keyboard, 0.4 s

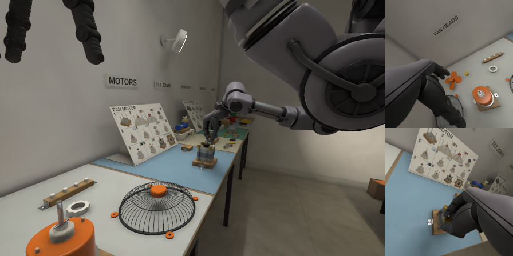R 90 197 788, 0 100 0, -60 0 80, 11, tips 15 34 124, 22 60 125, 5 61 125, -12 43 56, -28 40 51. L -163 -34 215, 0 100 0, 99 0 -16, 96, tips 15 12 123, 26 -105 124, 5 -106 125, -16 -106 122, -40 -102 103. Base. Camera 360, 1 20 98, 100 -5 0

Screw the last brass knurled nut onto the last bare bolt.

R> d17 r17 w49 q10 x11
